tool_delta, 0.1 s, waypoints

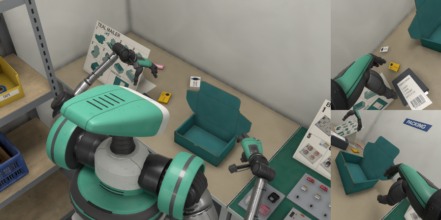R 315 1105 904, -5 85 52, -6 -52 85, 59, tips 15 10 124, 24 84 125, 7 84 125, -10 40 66, -22 39 60. L -89 1058 1300, 1 100 0, -84 1 -54, 96, tips 15 9 124, 21 -101 126, 4 -104 126, -12 -104 122, -28 -102 103. Base. Camera 1269, 0 70 72, 100 0 0

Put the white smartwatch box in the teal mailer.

R500500500500500500501t500500500i500500500m500500500r500500499l500500500 L501500500500500502500t500501501i500498499m500500500r500500500l500500500 B509504491
